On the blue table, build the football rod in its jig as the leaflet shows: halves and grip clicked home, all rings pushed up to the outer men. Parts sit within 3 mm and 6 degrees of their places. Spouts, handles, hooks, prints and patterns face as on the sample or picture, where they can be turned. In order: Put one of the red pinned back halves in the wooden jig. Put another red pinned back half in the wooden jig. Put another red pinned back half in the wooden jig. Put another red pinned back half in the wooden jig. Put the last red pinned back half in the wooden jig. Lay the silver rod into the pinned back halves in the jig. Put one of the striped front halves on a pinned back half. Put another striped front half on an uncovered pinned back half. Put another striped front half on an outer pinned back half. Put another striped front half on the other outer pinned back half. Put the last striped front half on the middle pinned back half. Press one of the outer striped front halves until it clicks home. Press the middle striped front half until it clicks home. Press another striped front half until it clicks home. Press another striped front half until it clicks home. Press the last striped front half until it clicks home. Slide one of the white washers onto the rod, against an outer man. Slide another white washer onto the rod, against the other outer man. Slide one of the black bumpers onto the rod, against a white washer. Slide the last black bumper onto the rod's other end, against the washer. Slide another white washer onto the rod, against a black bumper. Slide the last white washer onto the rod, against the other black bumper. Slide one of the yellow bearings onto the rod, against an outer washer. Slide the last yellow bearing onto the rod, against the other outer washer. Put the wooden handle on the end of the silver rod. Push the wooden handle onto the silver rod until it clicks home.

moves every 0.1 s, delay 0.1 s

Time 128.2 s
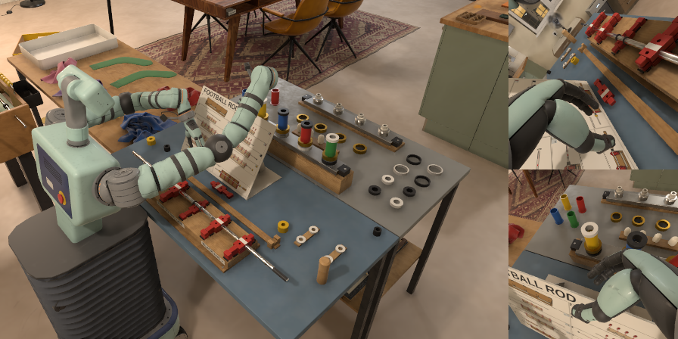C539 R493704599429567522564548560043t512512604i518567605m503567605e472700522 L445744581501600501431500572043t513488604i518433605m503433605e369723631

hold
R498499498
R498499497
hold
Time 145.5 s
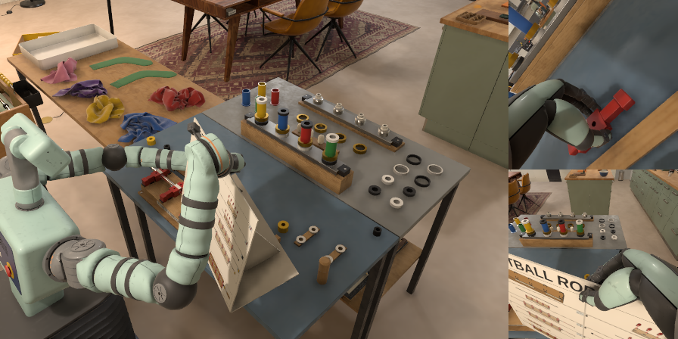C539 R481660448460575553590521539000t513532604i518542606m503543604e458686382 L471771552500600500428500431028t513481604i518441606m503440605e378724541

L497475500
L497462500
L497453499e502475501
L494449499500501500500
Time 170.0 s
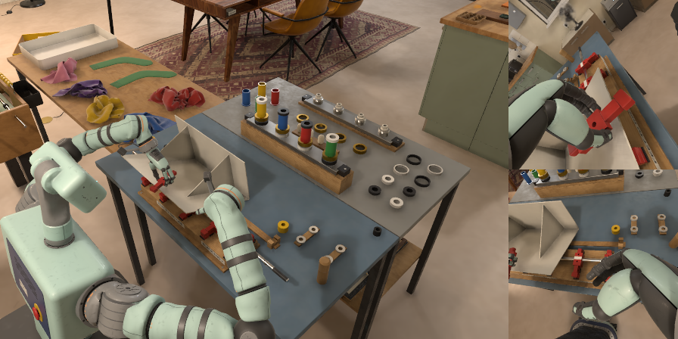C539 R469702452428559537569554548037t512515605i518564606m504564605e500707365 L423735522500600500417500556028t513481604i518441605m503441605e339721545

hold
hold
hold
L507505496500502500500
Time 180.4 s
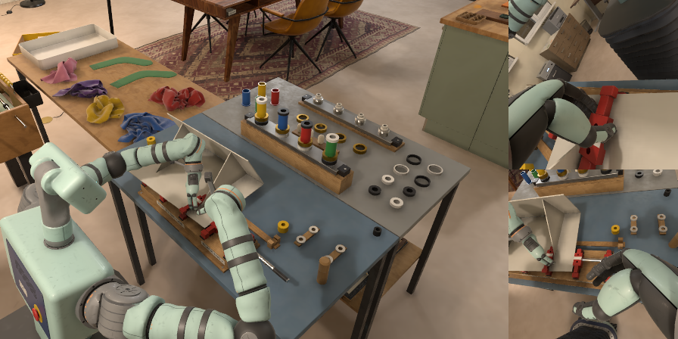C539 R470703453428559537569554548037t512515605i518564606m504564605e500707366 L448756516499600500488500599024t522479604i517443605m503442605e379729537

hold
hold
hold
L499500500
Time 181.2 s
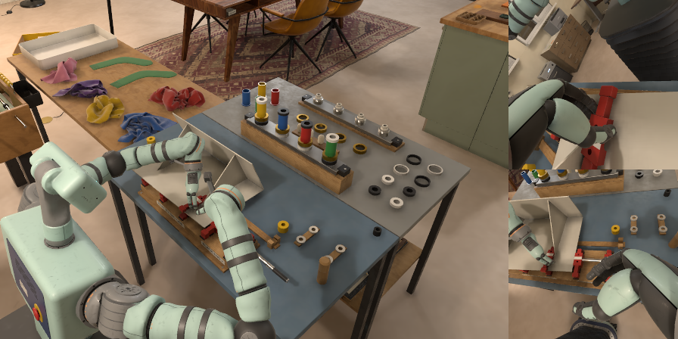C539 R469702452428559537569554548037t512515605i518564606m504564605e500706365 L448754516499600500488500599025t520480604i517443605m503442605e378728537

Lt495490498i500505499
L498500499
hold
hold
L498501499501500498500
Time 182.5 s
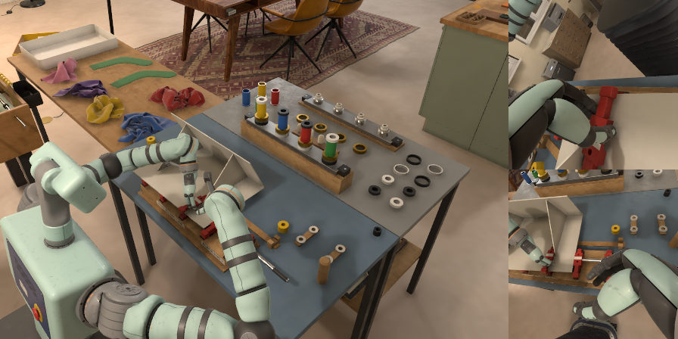C539 R469702452428559537569554548037t512515605i518564606m504564605e500706365 L447755516509600504486498599024t520480604i517444605m503442605e374732538

L498503499502500496500
L498504499502500496500
L498504499502500497500
L498504500501500498500
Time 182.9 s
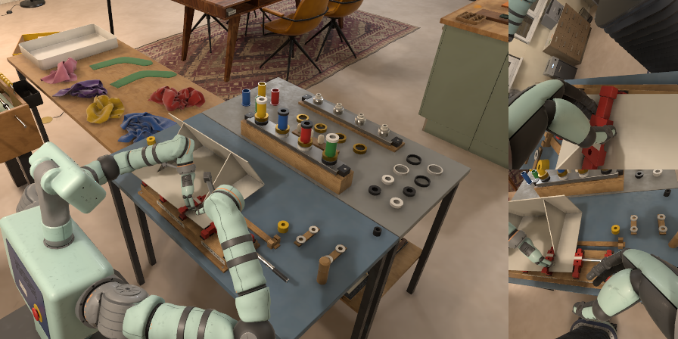C539 R469702452428559537569554548037t512515605i518564606m504564605e500707365 L447755515515599506485496599024t520480604i517445605m503442605e372734538

L499503500t498489497i501503499
hold
hold
L498503500500499500500
hold
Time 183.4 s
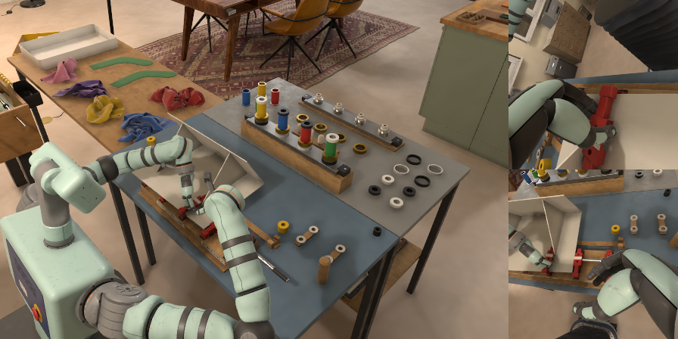C539 R469702452428559537569554548037t512515605i518564606m504564605e500707365 L447756515516598507485495599025t520480604i517444604m503442605e371734538

L498503501500499500500
R499499500 L498503501500498500500
L498503501500498500500
L498503501500498500500
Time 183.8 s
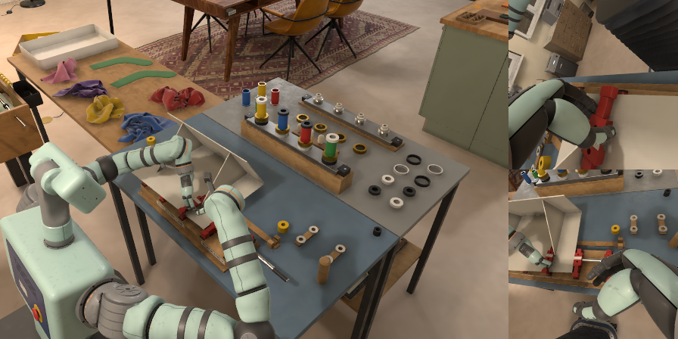C539 R469702452428559537569554548037t512515605i518564606m504564605e500707365 L447756515516598508482495598025t519480604i517444604m503442605e370735538

L497503501500498500500
L497503502500498500500
L497502502500498500500
hold
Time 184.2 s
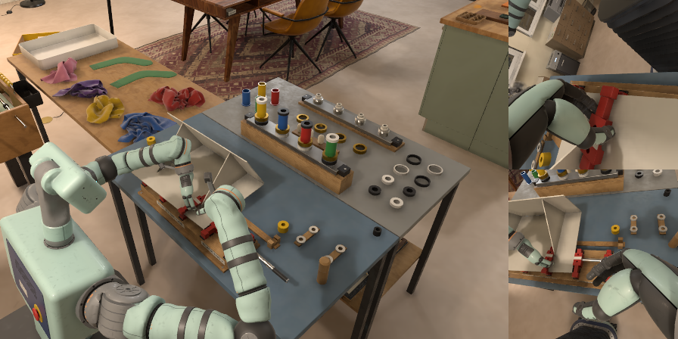C539 R469702452428559537569554548037t512515605i518564606m504564605e500707365 L447756515515599508479496598025t519480604i517444604m503442605e370735538

L497499502501499500500
L496497503501498500500
L496495503
L497494502500499500500
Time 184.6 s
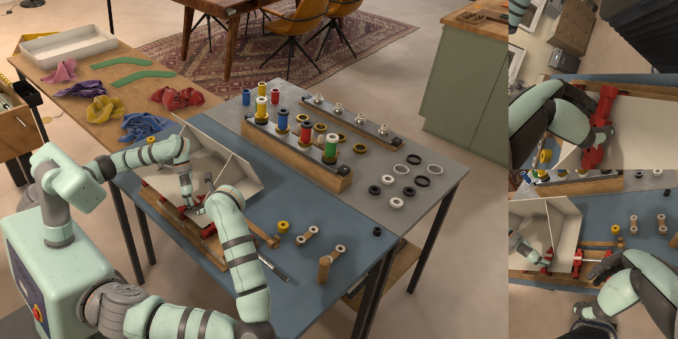C539 R469702452428559537569554548037t512515605i518564606m504564605e500707365 L446755516515598508477495597025t519479604i517443605m503441605e369734539

L497494502500498500500
L497494502
L497493502501499499500
L497491502501498499500
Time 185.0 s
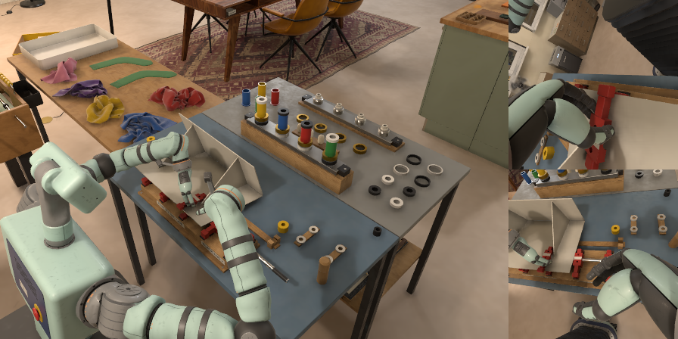C539 R469702452428559537569554548037t512515605i518564606m504564605e500707365 L446752517515598509475495597024t519479604i518443605m503441605e368733540

L496487503500497500500
L494481504500495500500
L493475505500493500500
L492471506500491500500
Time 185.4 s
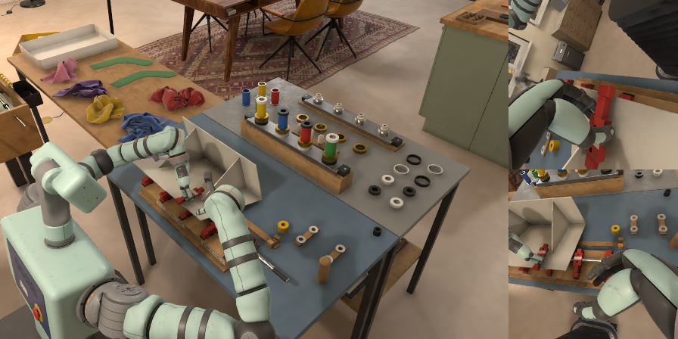C539 R469702452428559537569554548037t512515605i518564606m504564605e500707365 L444746518515598510469495595024t519479604i518443605m503441605e367729541

L492469507500490500500
L492469507500491500500
L493474506500492500500t500491499i499505499m499504499
L494479505500493500500e498492501
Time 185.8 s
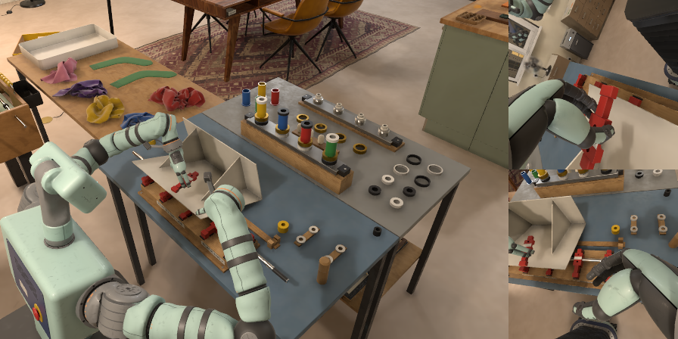C539 R469702452428559537569554548037t512515605i518564606m504564605e500707365 L441733521513598512456495590024t519479604i518443605m503441605e363721544

L496488502e500497500
L498496500
Lt500490498i500507499m501505499
hold
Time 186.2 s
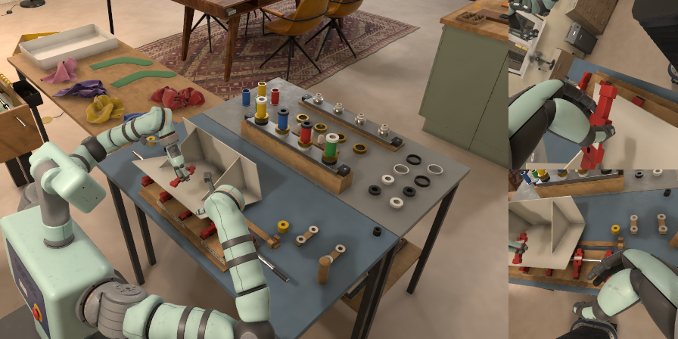C539 R469702452428559537569554548037t512515605i518564606m504564605e500707365 L440729522513598512452495588024t519479604i517443605m502441605e362718544

hold
hold
hold
L500499500
hold
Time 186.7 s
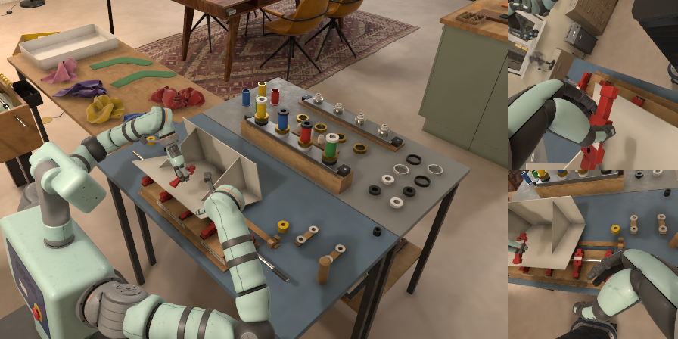C539 R469702452428559537569554548037t512515605i518564606m504564605e500706365 L440729523513598512452495588024t519479605i517444605m503442605e362718544

hold
L499499499
hold
R498496499e498492495 L498496499
R498489498e492472486 L498488499e497484499
R497481498e489460482 L498480498501500499500e494472497
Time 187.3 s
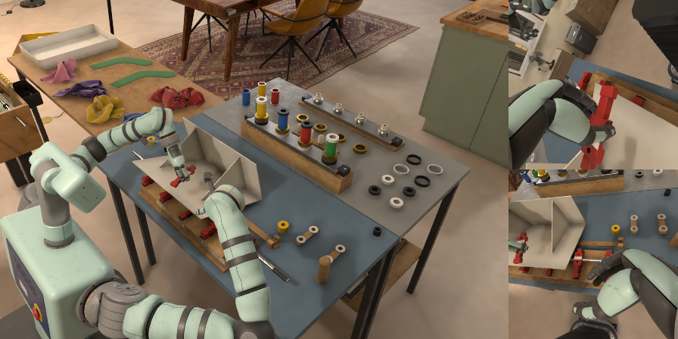C539 R469702452428559537569554548037t512515605i518564606m504564605e499705364 L440729523512598512452495588024t519479605i517444605m503442605e362718544

R497474497501500499500e489458486 L497474498e495468495
R498472498e491462491 L497472498e497468494
R499476499e493470496 L499476499e499473494
R500480501e495476498 L501480501e500477494
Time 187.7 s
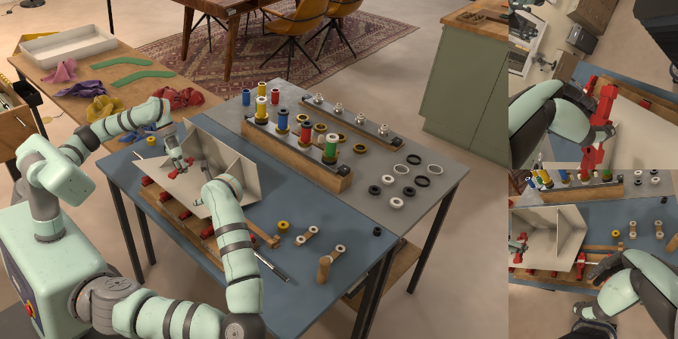C539 R468692452429559537569553549037t512515605i518564606m504564605e494687357 L439718522513598513452495588024t519479605i517444605m503442605e359704542

R501482501e496477499 L501482501e500479494
R501481501e496475498 L500481500e499478494
R500481500e495474498 L499481500e499477494
R499485500500500500500e496477498 L498486500500500500500e499481495
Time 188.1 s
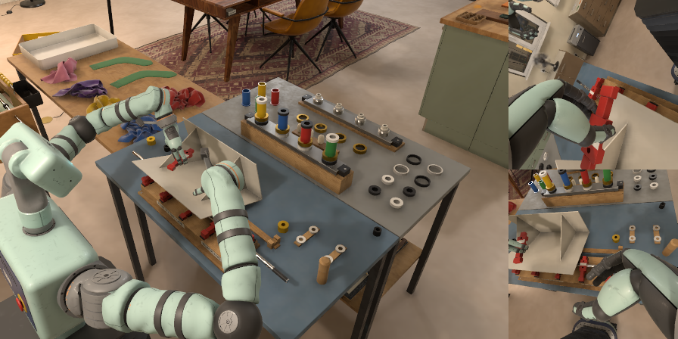C539 R469683452428559537569553549037t512515605i518564606m504564605e492675356 L440710522513598513452495588024t519479605i517444605m503442605e359693540

Re498486499 L499494500e501490497
hold
hold
hold
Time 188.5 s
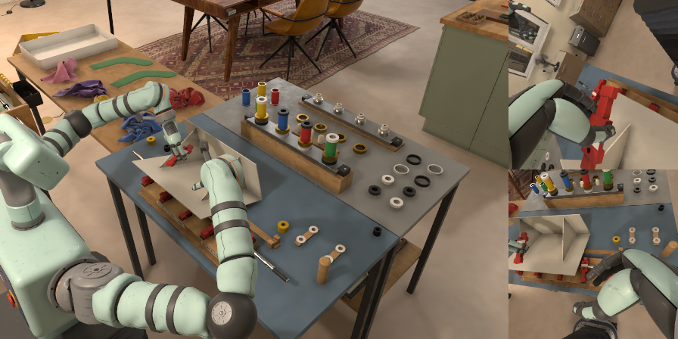C539 R469680452428559537569553549037t512515605i518564606m504564605e491669355 L440707522513598513452495588024t519479605i517444605m503442605e358688538

hold
R498498499500500500500 L498497499500500500500
R497499499
R495503500500497500500
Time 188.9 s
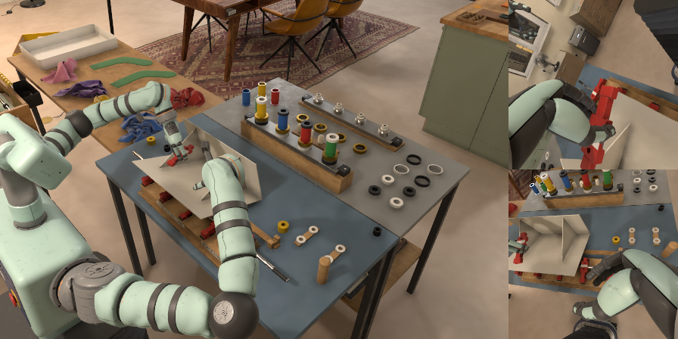C539 R469680452428559537569553549037t512515605i518564606m504564605e491669355 L440707523513598513452495588024t519479605i517444605m503442605e358688538

R492508502501492501500
R488513503502488501500e506515510
R483518503503484502500e508523510
R479521502505481503500e507529511
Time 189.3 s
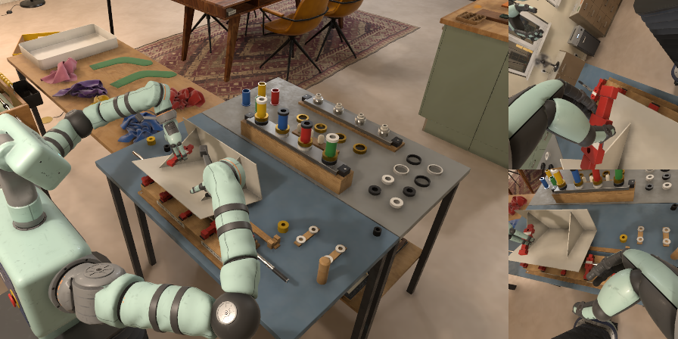C539 R466684453424558530563553557037t512515605i518564606m504564605e492672357 L440707523513598513452495588024t519479605i517444605m503442605e358688538

R477524501508479504500e507539510
R475524498512477505500e504545508
R474525496516477507500e500554506
R476521494520478509500e494558502
